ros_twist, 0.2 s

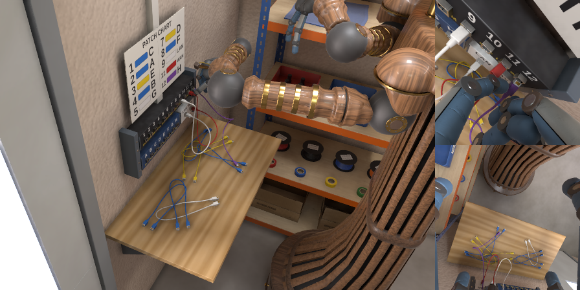R 356 -166 592, -19 15 -97, 43 90 5, 195, tips 0 -110 179, 109 0 179, 0 109 179, -109 0 179. L 763 -91 315, 57 -4 -82, 82 -5 57, 0, tips 0 -21 148, 17 5 179, 0 24 105, -16 -1 180. Base. Camera 266 1226 1254, 22 -72 -66, -94 -34 5

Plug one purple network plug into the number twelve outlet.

right_twist: {linear: {x: 0.000, y: 0.000, z: 0.000}, angular: {x: 0.00, y: 0.00, z: 0.00}}
right_gripper: {position: 0.195}
right_thumb: {thumb_x: 0.000, thumb_y: 0.000, thumb_z: 0.000}
right_index: {index_x: 0.000, index_y: 0.000, index_z: 0.000}
right_middle: {middle_x: 0.000, middle_y: 0.000, middle_z: 0.000}
right_ring: {ring_x: 0.000, ring_y: 0.000, ring_z: 0.000}
left_twist: {linear: {x: -0.007, y: 0.002, z: -0.022}, angular: {x: 0.04, y: 0.02, z: 0.01}}
left_gripper: {position: 0.000}
left_thumb: {thumb_x: 0.000, thumb_y: 0.002, thumb_z: -0.010}
left_index: {index_x: 0.005, index_y: -0.041, index_z: -0.003}
left_middle: {middle_x: 0.000, middle_y: 0.000, middle_z: 0.000}
left_ring: {ring_x: 0.000, ring_y: 0.000, ring_z: 0.000}
cmd_vel: {linear: {x: 0.000, y: 0.000}, angular: {z: 0.00}}
